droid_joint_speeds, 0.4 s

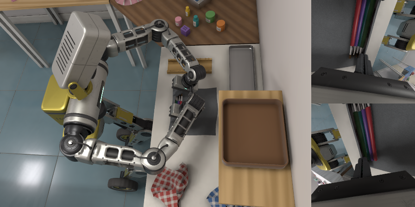R joints 80 8 -90 73 109 -99 -23, 373 7 42, -52 0 -86, 86 -1 -52, 2. L joints 77 34 -85 89 105 -105 -33, 374 148 42, -52 0 -85, -85 0 52, 2. Torso joints 325. Base. Camera 549 -502 1222, -20 44 -88, 98 10 -17

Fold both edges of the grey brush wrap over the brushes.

[-0.09, -0.22, 0.00, -0.62, 0.14, -0.25, -0.35, 0.99, 0.10, -0.23, -0.30, -0.56, 0.30, -0.08, -0.33, 0.98, 0.008, 0.000, 0.000, 0.000]
